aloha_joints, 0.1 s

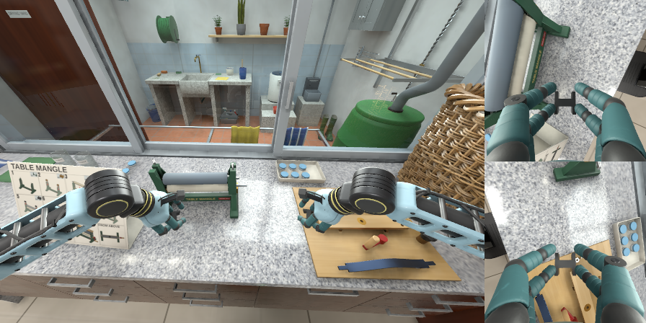R joints 54 76 -57 139 70 -74 76, 411 -201 192, 36 19 -91, 91 -29 30, 25, tips 19 -21 131, 19 20 131, -19 22 131, -19 -22 131. L joints 34 67 -35 139 66 -85 74, 410 199 191, 35 -20 -91, -91 -28 -29, 25, tips 19 21 131, 19 -20 131, -19 -22 131, -19 22 131. Torso joints 842. Base. Camera 140 4 631, 76 -1 -65, -2 -100 0
[0.595, 1.164, -0.609, 2.421, 1.150, -1.477, 1.288, 0.22, 0.019, 0.021, 0.131, 0.019, -0.020, 0.131, -0.019, -0.022, 0.131, -0.019, 0.022, 0.131, 0.947, 1.327, -0.990, 2.422, 1.229, -1.299, 1.331, 0.22, 0.019, -0.021, 0.131, 0.019, 0.020, 0.131, -0.019, 0.022, 0.131, -0.019, -0.022, 0.131, 0.842, 0.000, 0.000, 0.000]

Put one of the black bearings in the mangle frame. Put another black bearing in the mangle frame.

[0.606, 1.148, -0.618, 2.423, 1.141, -1.494, 1.296, 0.23, 0.019, 0.021, 0.132, 0.019, -0.021, 0.131, -0.019, -0.001, 0.123, -0.019, 0.002, 0.123, 0.942, 1.342, -0.988, 2.421, 1.235, -1.286, 1.321, 0.23, 0.019, -0.021, 0.131, 0.019, 0.020, 0.131, -0.019, 0.001, 0.123, -0.019, -0.001, 0.123, 0.842, 0.004, 0.022, 0.004]
